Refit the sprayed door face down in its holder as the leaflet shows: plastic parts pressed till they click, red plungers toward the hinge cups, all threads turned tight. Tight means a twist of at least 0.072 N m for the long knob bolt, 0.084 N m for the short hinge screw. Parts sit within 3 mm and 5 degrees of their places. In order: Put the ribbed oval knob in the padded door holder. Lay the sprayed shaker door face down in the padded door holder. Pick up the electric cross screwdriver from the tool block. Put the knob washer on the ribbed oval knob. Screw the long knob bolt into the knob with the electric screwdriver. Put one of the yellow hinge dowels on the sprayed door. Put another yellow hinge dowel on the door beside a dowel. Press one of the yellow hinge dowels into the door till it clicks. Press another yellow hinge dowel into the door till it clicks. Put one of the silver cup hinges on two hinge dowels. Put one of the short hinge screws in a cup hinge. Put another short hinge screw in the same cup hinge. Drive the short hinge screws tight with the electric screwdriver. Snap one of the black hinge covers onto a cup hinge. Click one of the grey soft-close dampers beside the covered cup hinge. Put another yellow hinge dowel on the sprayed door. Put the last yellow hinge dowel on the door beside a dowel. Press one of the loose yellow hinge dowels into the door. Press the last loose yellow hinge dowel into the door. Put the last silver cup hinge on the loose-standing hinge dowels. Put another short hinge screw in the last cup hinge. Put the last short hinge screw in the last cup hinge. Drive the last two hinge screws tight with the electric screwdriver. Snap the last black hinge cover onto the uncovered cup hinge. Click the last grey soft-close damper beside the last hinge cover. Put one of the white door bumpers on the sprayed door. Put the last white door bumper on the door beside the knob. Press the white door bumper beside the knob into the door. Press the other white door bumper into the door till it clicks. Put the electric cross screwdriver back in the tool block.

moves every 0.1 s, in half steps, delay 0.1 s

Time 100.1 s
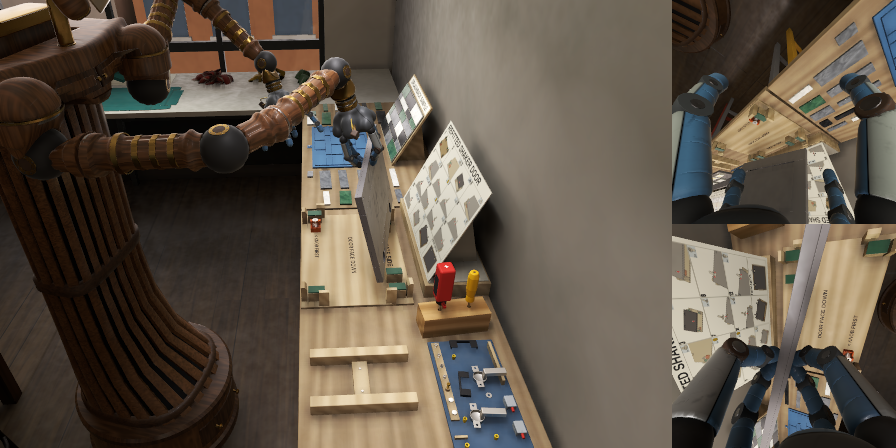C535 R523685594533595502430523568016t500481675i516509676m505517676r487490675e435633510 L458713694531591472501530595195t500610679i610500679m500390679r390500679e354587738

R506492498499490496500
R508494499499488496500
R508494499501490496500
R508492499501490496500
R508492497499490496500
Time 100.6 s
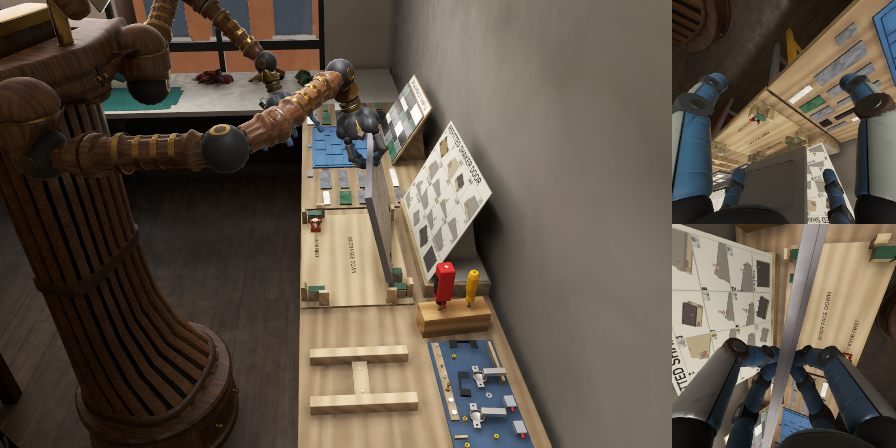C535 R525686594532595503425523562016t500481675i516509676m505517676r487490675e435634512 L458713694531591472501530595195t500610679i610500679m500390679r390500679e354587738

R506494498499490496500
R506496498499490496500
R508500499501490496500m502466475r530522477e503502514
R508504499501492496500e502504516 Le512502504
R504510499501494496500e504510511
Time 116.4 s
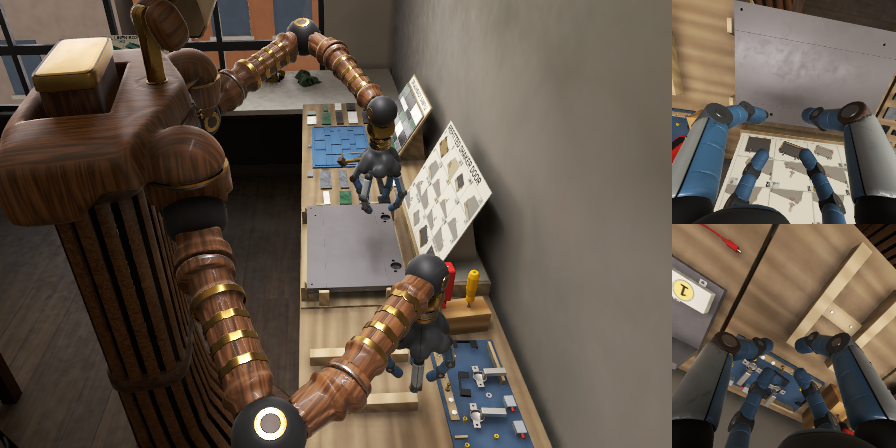C535 R543734437500600500514500599050t500465679i535500679m500535679r466500679e475672358 L531709573499600501417499556076t500548679i547500679m500452678r453500679e475612657

L555492415499518498500e570512429
L553492416499518498500e567516426
L553492416499520498500e564520422
L552492414499520498500e559518420
L552492414499518498500e555516415
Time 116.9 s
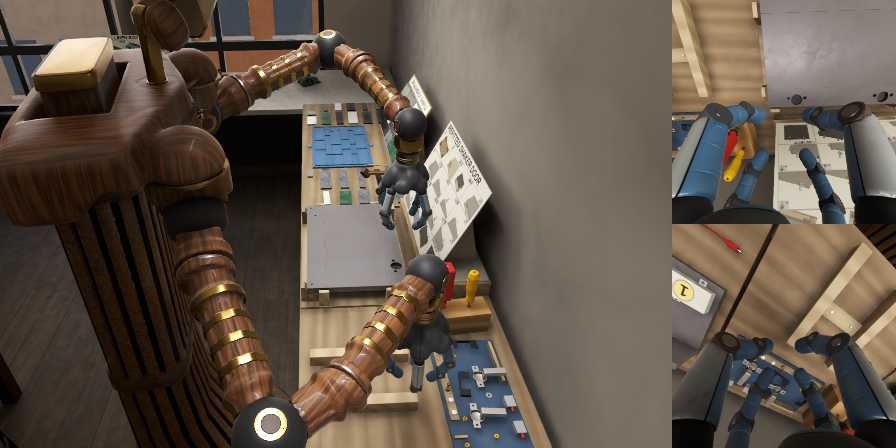C535 R543734437500600500514500599050t500465679i535500679m500535679r466500679e475672358 L547707549499600501429499571076t500548679i547500679m500452678r453500679e495616636

L555492415499518498500e549514415
L555494415499518498500e545518412
L553494416499518496500e542520409
L552494418499518496500e536518409
L547498428499516498500e528518416
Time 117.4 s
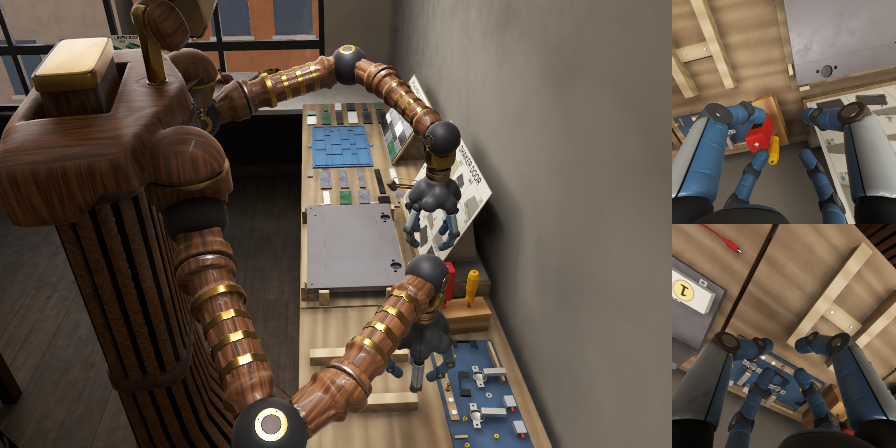C535 R543734437500600500514500599050t500465679i535500679m500535679r466500679e475672358 L563706525499600500443499582076t500548679i547500679m500452678r453500679e508620612

L537504443499514498500
L520516467
L506526492499502496500
L498518505
hold
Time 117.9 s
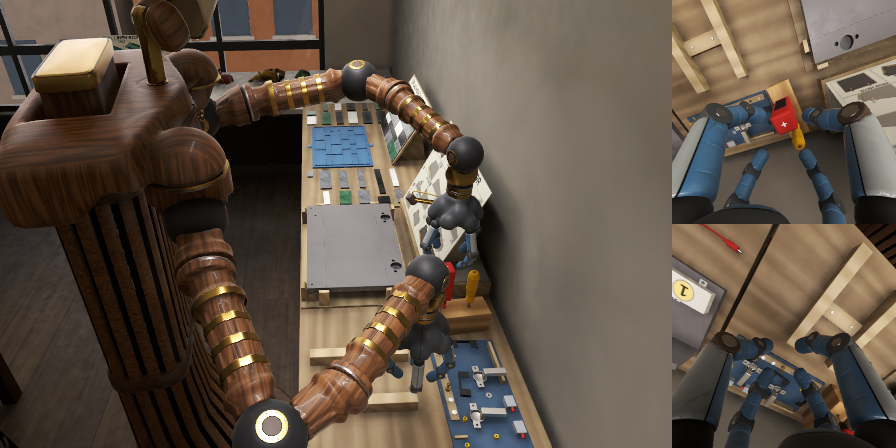C535 R543734437500600501514499599050t500465679i535500679m500535679r466500679e475672358 L572709511499600500452499588076t500548679i547500679m500452678r453500679e513625597

hold
hold
hold
hold
hold
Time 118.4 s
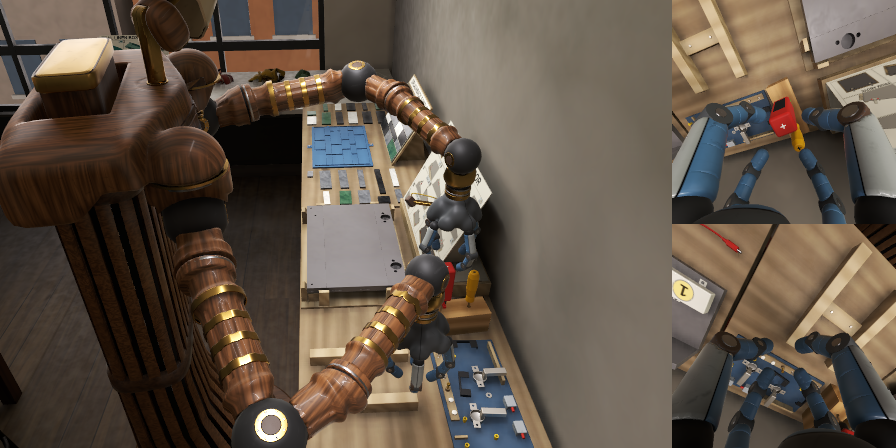C535 R543734437500600501514499599050t500465679i535500679m500535679r466500679e475672358 L571710512500600500452500588076t500548679i547500679m500452678r453500679e513626598

hold
hold
hold
L498518501500498500500
L498538501500496500500
L498548501500494500500e505526490
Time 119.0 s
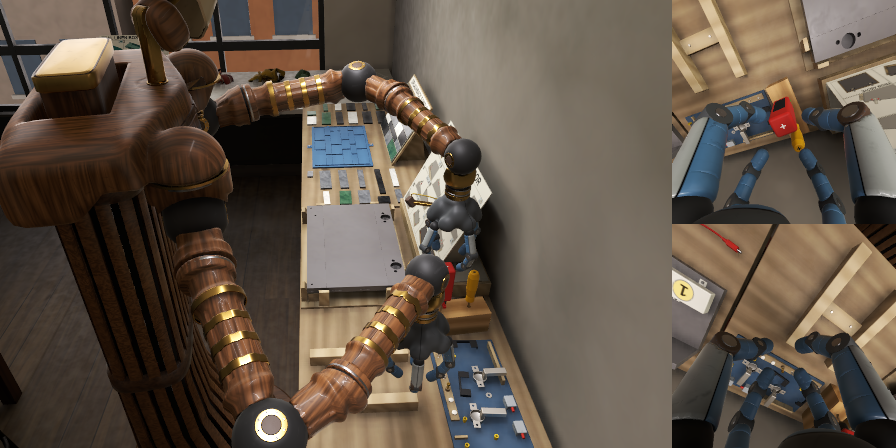C535 R543734437500600501514499599050t500465679i535500679m500535679r466500679e475672358 L571711512500600500451500587076t500548679i547500679m500452678r453500679e513627598

L498548501500492500500e503522490
L496550501500494500500
L496550501499496498500
L499548503
L497548503
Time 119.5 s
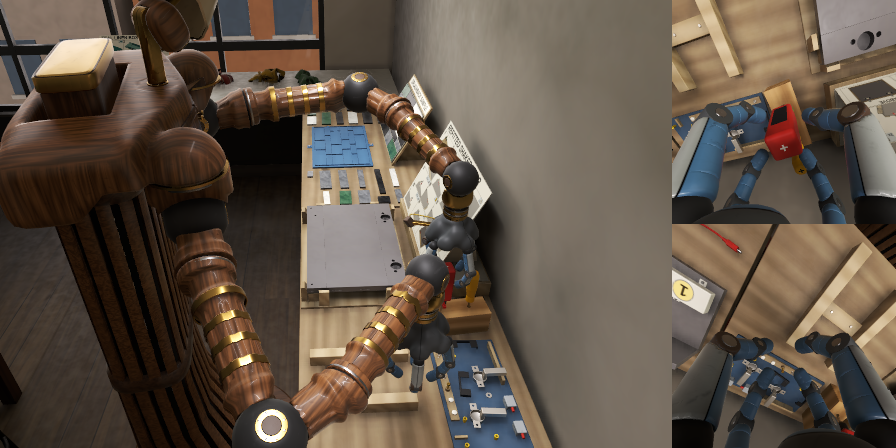C535 R543734437500600501514499599050t500465679i535500679m500535679r466500679e475672358 L572725511500600500446500584076t500548679i547500679m500452678r453500679e514634597

L496548501e504530488
L496548501e504528488
L498542501e502526489
L498532501e502522489
L496518501
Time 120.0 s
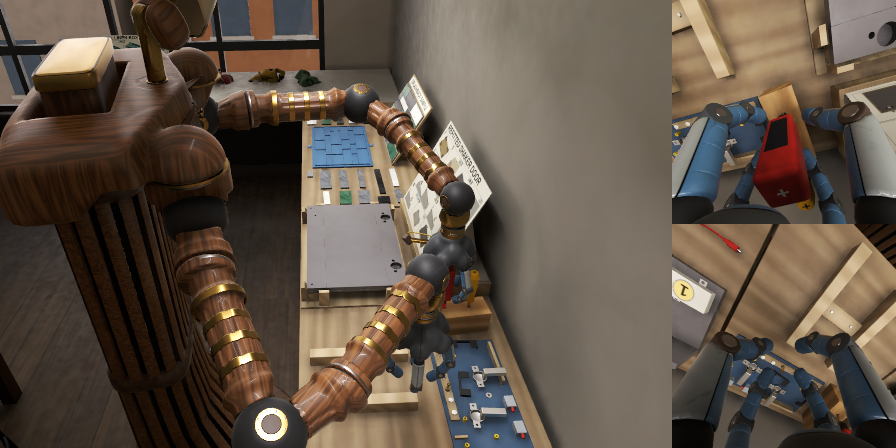C535 R543734437500600501514499599050t500465679i535500679m500535679r466500679e475672358 L572739511500600500446500584076t500548679i547500679m500452678r453500679e515641595

hold
hold
Lt500497500i498500500m500502500r502500500
Lt500495500i496500500m500504500r504500500
Lt500495500i496500500r504500500
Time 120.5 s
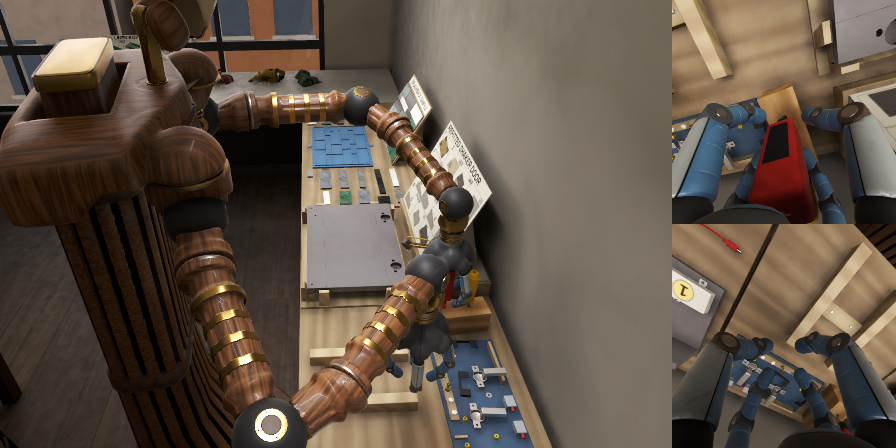C535 R543734437500600501514499599050t500465679i535500679m500535679r466500679e475672358 L572741511500600500446500584073t500546679i547500679m500453678r454500679e515642595

Lt500495500i496500500m500504500r504500500
Lt500495500i496500500m500504500r504500500
Lt500495500i496500500m500504500r504500500
Lt500495500i496500500m500504500r504500500
Lt500495500i496500500m500504500r504500500
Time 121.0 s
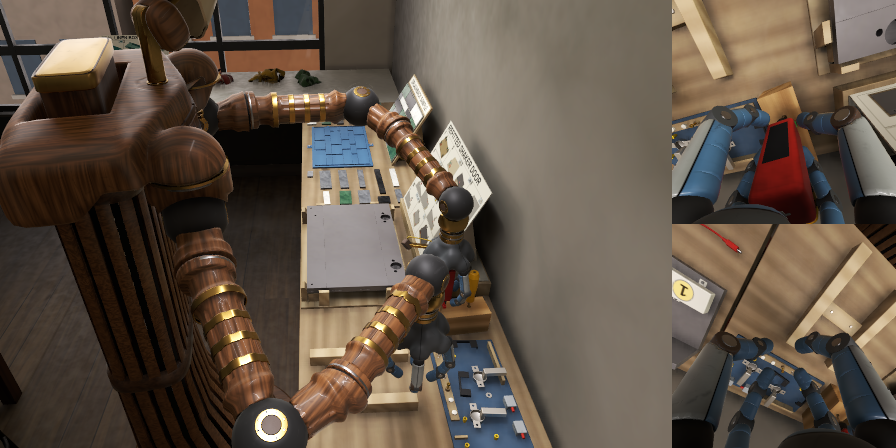C535 R543734437500600501514499599050t500465679i535500679m500535679r466500679e475672358 L572741511500600500446500584059t500538679i540500679m500459678r460500679e515642595

Lt500495500i496500500m500504500r504500500
Lt500495500i496500500m500504500r504500500
Lt500500501i496500500m500504500r504500500
Lt500501500i496500500m500504500r505500500
Li496500500m500504500r505500500
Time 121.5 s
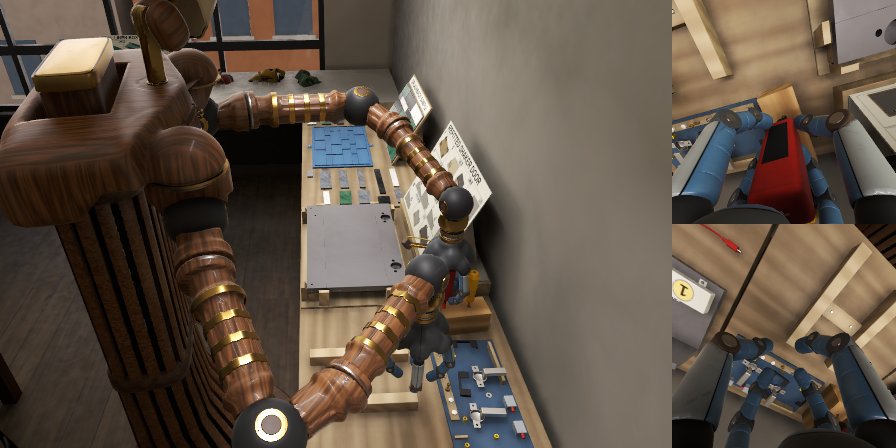C535 R543734437500600501514499599050t500465679i535500679m500535679r466500679e475672358 L572741512500600500446500584048t500533680i535500679m500465679r466500679e515642595

Li495500500m500504500r505500500
Li501500500m500504500r501500500
Li501500500m500505500
Lt500489495i484500493m500514493r515500493
Lt500478489i469500483m500528484r530500483
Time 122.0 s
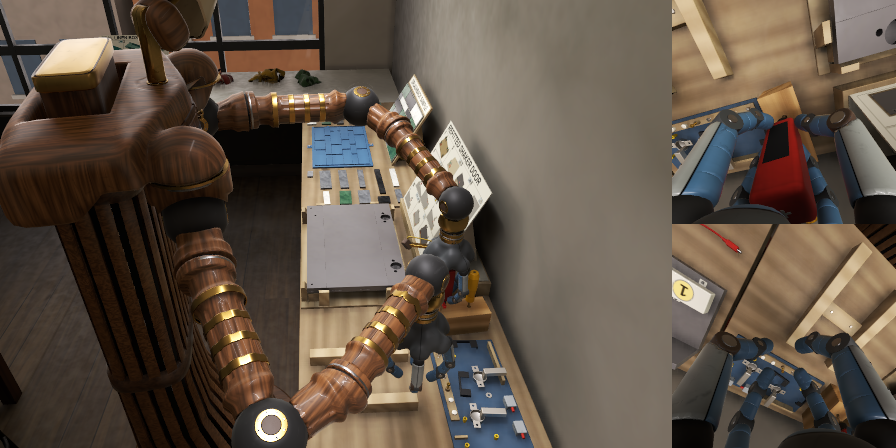C535 R543734437500600501514499599050t500465679i535500679m500535679r466500679e475672358 L572741511500600500446500584044t500534679i534501679m500470679r469500679e515642595

Lt500471483i459499474m501537475r539500474
Lt500473485i462500476m502536477r538499476
Li463502477
Lm504535477r538498475
Lm505535477
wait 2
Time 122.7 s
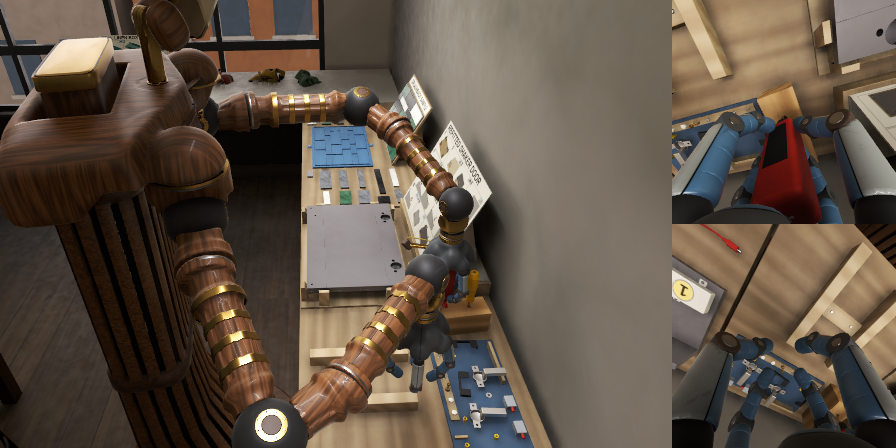C535 R543734437500600501514499599050t500465679i535500679m500535679r466500679e475672358 L572741511500600500446500584038t500530677i529498677m497472677r471501678e515642595

Li464504477
hold
L497494503
L497492503
Lm505535477r538497475
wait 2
R508498510
